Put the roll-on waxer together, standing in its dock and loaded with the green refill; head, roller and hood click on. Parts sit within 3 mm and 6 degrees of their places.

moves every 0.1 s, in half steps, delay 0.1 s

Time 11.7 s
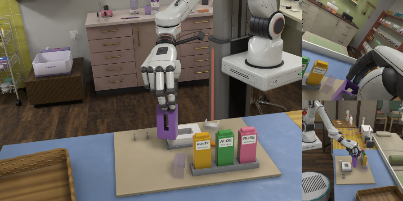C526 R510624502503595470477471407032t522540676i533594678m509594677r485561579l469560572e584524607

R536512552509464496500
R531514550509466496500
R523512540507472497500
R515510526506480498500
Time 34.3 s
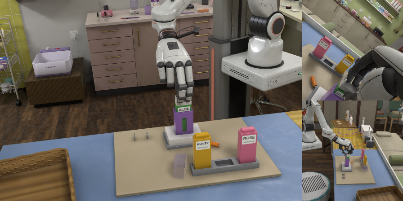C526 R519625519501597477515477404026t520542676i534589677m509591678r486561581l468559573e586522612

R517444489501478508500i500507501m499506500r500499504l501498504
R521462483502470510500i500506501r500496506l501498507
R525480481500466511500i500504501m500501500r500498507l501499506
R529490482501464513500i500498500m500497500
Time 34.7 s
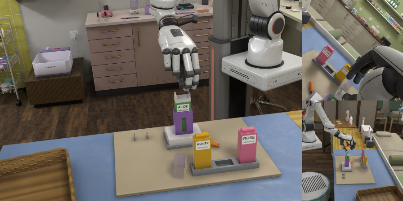C526 R523615516499598478534480408037t521539677i534598678m508598677r486557589l469556580e588521613

R527490483503466512500i500496500m500496501r500500503
R527494483502464510500r500500501l500500501
R527498483502464510500i500498500
R527498483502464510500
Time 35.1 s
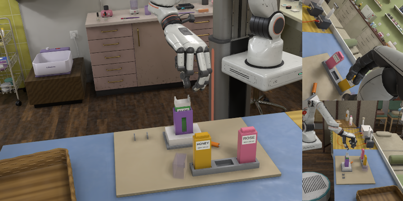C526 R527614512496598478555484418034t521539677i534595678m508595678r486557593l470556584e586523609

R528502484502464510500
R525506488502464510500
R525508488502464510500
R523510488503464507500
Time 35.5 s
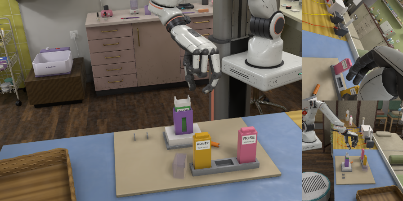C526 R533614509493597478579492439033t521539677i534594678m508594678r486557593l469556584e584525604

R522514491505464507500
R519518494503464507500
R520520496503464507500
R518524497505464507500
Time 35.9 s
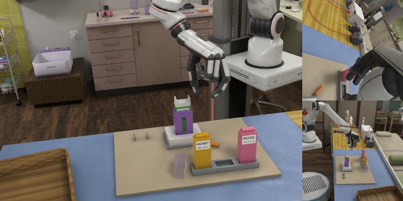C526 R538618507493597479593498463033t521539677i534594678m508594678r486557593l469556584e582529598

R516526496505464507500
R514528497507464506500
R514528498507464506500
R513530499507464506500
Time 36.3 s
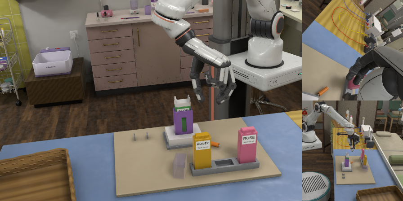C526 R541624506494598481599504490033t521539677i534594678m508594678r486557593l469556584e580534591

R511532500506464504500
R509534501506464504500
R511534500506464504500
R511532500508464503500
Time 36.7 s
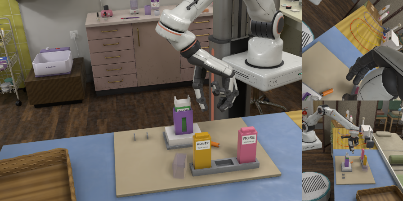C526 R542630506496598483599507515033t521539677i534594678m508594678r486557593l469556584e578541584

R508532499508464503500
R506534500508464503500
R506534500508464503500
R508536499508464503500
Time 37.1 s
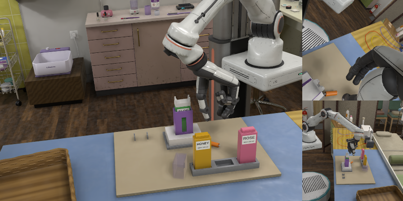C526 R544639506498599488589507545033t521539677i534594678m508594678r486557593l469556584e578548576

R507536497507464501500
R505534496509464501500
R503532497510464503500
R505532496510466503500
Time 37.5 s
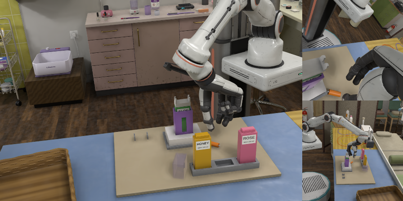C526 R545647505500600494573504568033t521539677i534594678m508594678r486557593l469556584e578557568

R507530495507468501500
R503522497505476502500
R502514499504484500500
R503506501503492501500
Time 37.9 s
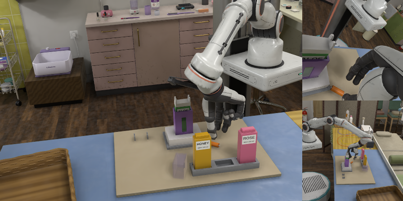C526 R546653504500600499556501583033t521539677i534594678m508594678r486557593l469556584e580565563

hold
R501496502
R499498503500500500500
hold
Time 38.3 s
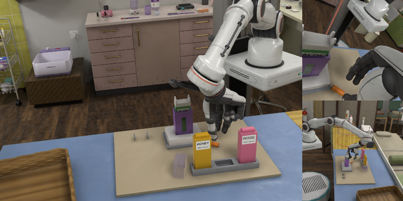C526 R546653504499600500555500584033t521539677i534594678m508594678r486557593l469556584e581566562

hold
hold
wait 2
R501496504
hold
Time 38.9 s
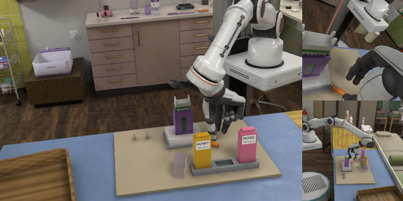C526 R546653504500600500555500584033t521539677i534594678m508594678r486557593l469556584e581567562

hold
hold
R493520505
R487540510500498500500t500503500i500497500m501496500
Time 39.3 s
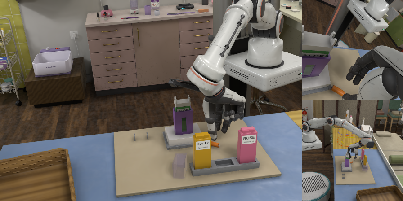C526 R546653504499600500555500584033t521539677i534594678m508594678r486557593l469556584e581566562

R485548510t500506500i500495500m501494500
R488536507i500495500m500494500
R493522505t500505500i500494500m500494500
R497510503t500505500i500495500m500494500
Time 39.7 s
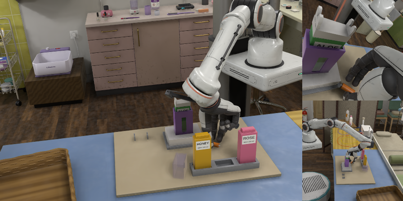C526 R543663506500600501554499584022t521545677i534589678m509588678r486557593l469556584e579571561

Rt500505500i500494500m500494500
Rt500505500i500494500m500494500
Rt500506500i500494500m500494500
R501500504t500507499i500499499m500497499
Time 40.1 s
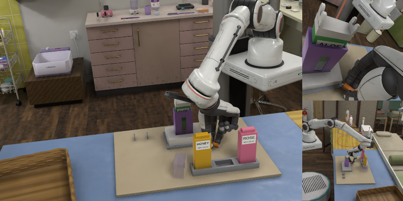C526 R542664505499600500554500584012t521548677i534582679m509581679r486557593l469556584e578571561

Rt501508498i499496499m500497498
Rt502518494i498492497m499493496r500501497l501500497
Rt503526490i497487495m499488494r500500496l501501496
Rt503527490i497486495m499487494r500500496
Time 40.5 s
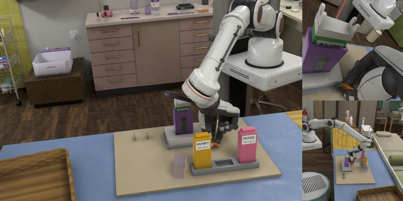C526 R542664506499600500554500584009t521550677i534581678m509580678r486557592l470556583e578571561

R501496504r500500496l501501496
R503474503498506501500m499487494r500500496
R503452503498512501500r500501496l501501497
R503446503496524501500i498487495r500501496l500501497
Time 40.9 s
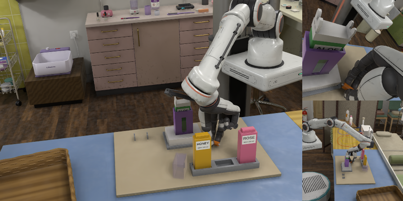C526 R543662506499600500555500583008t521551677i533581678m509580678r486557587l470557578e579569562

R506456504496532501500
R506458504496538501500r499501496l500501497
R504460505494538502500
R502462506494538502500
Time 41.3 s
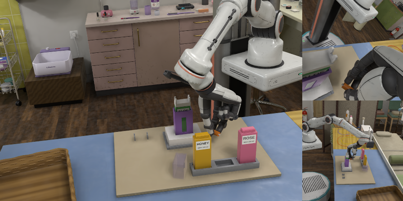C526 R543652506497600498572504569008t521551677i534580678m510580678r486558583l470558575e578562566

R501460504496538501500r500502498l500501499
R500460504496538501500
R499460503496536501500
R497460503496538500500
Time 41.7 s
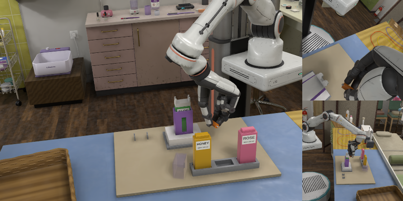C526 R543643506493600496590508542008t521551677i534580678m510580678r486560580l469560573e577553572

R497462503497536499500
R495462504498536501500
R495462504496538500500
R493462505496538500500
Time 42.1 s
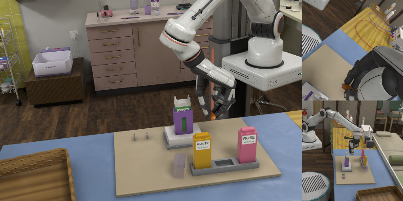C526 R542635506491600496598509515008t521551677i534580678m510580678r486560580l469560573e577547578

R491464506497536499500
R491466506497536499500
R490468506497536499500
R490468506497538499500
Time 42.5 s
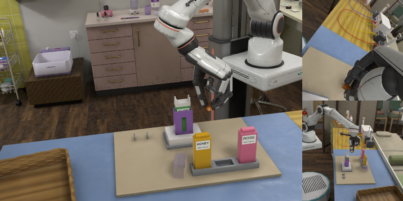C526 R540628507491600497599509490008t521551677i534580678m510580678r486560580l469560573e578540585

R488470507497538499500
R486474508497536499500
R486476508499536498500
R484478509499538498500
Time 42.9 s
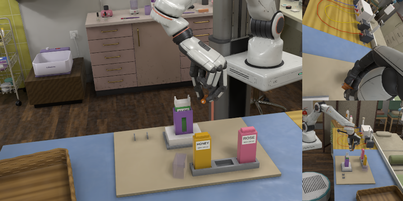C526 R537622508491600498591507459008t521551677i534580678m510580678r486560580l469560573e580534591

R482482509497536499500
R480484510497538499500
R478486511499538498500
R477490512499536496500
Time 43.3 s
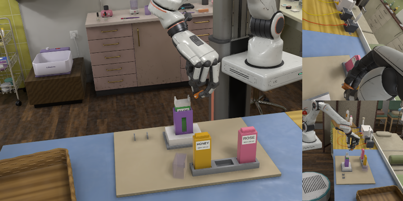C526 R532618510493600500575505434008t521551677i534580678m510580678r486560580l469560573e582530597

R476494514499536496500
R476496514499536498500
R476496514499538498500
R476500516499538498500
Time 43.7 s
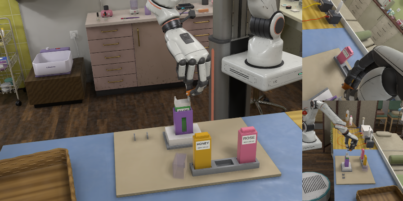C526 R527617513496600501554503416008t521551677i534580678m510580678r486560580l469560573e583527602

R476502516499536498500
R478504515499536498500
R480504515499534498500
R485504510497526499500
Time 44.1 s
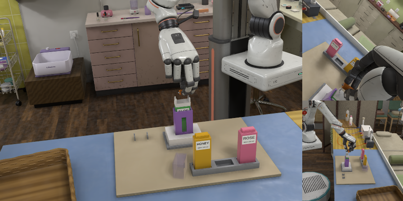C526 R522618516500600502528502404008t521551677i534580678m510580678r486560580l469560573e585524606

R490502508498518501500
R496500506
R501500502501502502500
hold
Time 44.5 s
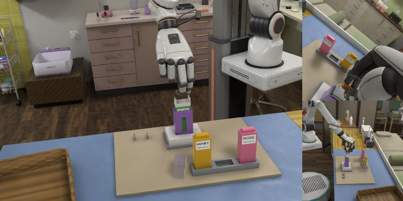C526 R519619518500600501517501402008t521551677i534580678m510580678r486560580l469560573e587523608

hold
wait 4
Rt505526491r499501499
hold
hold
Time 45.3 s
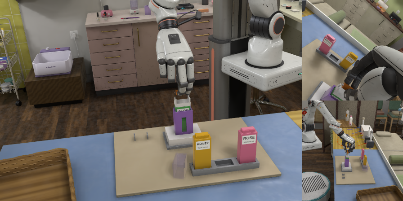C526 R519619517500600501517501402008t521551677i534580678m510580678r486560580l469560573e587522608

R504502500499502507500r500501500
R505504502497504514500r500500501l501499501
R508506503498504516500
R506508504498504516500
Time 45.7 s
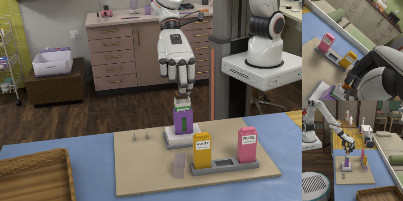C526 R519620517495600500516501401008t521551677i534580678m510579678r486561580l469560573e589521610

R505510502498504512500r500500501
R505512502
R503510503501500497500
R501506502501500491500
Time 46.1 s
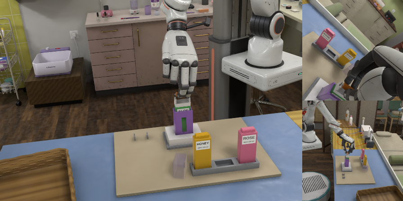C526 R520622518487599499513501401008t521551677i534580678m510579678r486560581l469559574e593519611

R498504501501500487500
R496506501502500484500
R498512501501500487500
R500518500
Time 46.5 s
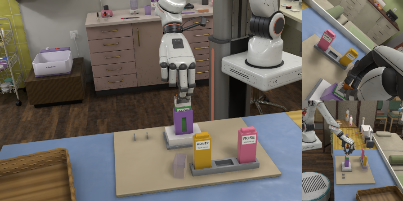C526 R520624518496600500513501401008t521551677i534580678m510579678r486560582l469559574e589521609

R503520501499500498500
R503520501
R503528503
R503536503t503526490
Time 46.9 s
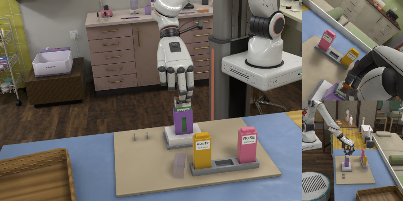C526 R519626518499600500513500401008t521550677i534580678m510579678r486560582l469559574e586523608

Rt503528490
hold
Rt504530489i497487495m498487494
hold
Rt504532488i497486495m499486494r500500499
R503524503
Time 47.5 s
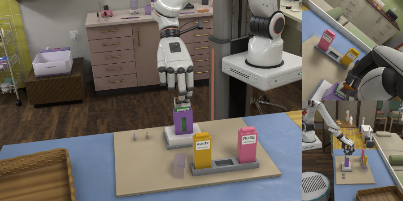C526 R519626518499600499513500401008t520550677i533579677m508579677r486560582l469559574e586523608

R503516503t505534487m499485493r500501499l500500499
R503506503
R503496503t505535486i497484494r499501499
R503488501
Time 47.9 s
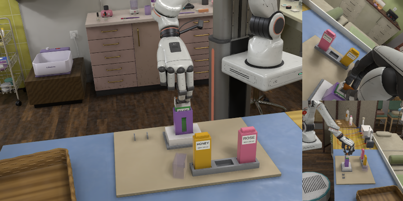C526 R519626518499600500513500401007t520550677i533579678m509579677r486561581l469559573e586523608

R503480501
hold
R501492502
hold
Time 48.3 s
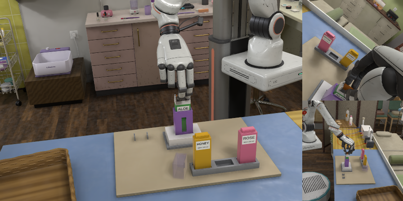C526 R519624518499600500513500401007t520550677i533579678m509579678r485561580l469559573e587522609

hold
R503502501t505536485i497483493m499483491r500500499l500501499
R503506501t503528490i498487495m499487494
R503508501t501510497i499496498m500496498l501500500
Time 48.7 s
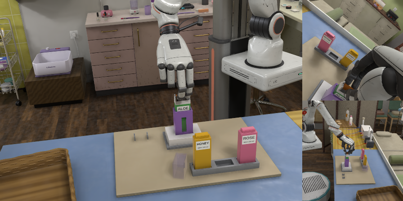C526 R519624518499600500513500401007t520550677i533579678m509579678r485561580l469559573e587522609

R501506504t500499500i500501500m500501500r500500501l500499501
R501504504t500499500i500502500m500501500
Rt500499500i500502500m500502500
Rt500498500i500502500m500502500l501500500
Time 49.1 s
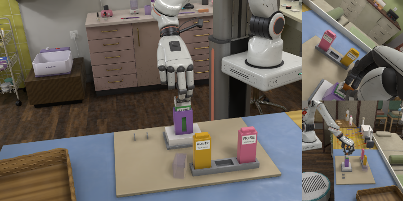C526 R519626518499600500513500401011t520548677i534581678m509581678r485561581l468559573e587522608

R503494501i500502500
R502474499t500494500i500508500m500508500r500498503l502498503
R500452494498500501500t501500500i500503500m500503500r500498506l501499504
R497440467490506502500t501495500i500507500m500507500l502497505
